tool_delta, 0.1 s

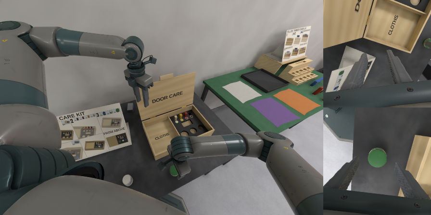R 72 665 167, 0 100 0, -39 0 92, 84. L -99 423 418, 0 100 -1, 77 -1 -63, 46. Base. Head 22 48. Camera 752, 0 75 67, 100 0 0

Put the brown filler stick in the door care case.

L487463492499498478500 B500500500 E500500
